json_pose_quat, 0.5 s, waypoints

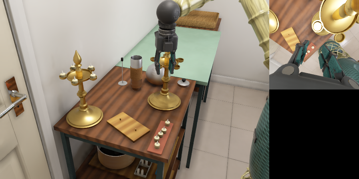R 592 -87 255, -1 -1 -100, -92 -40 1, 44. Camera 411 822 727, 27 -80 -53, -95 -33 0
{"arm": {"position": [0.592, -0.087, 0.255], "rotation": [0.007, 0.837, -0.548, 0.001], "gripper": 0.044}}

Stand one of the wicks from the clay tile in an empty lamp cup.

{"arm": {"position": [0.547, -0.026, 0.090], "rotation": [0.003, 0.962, -0.272, -0.003]}}
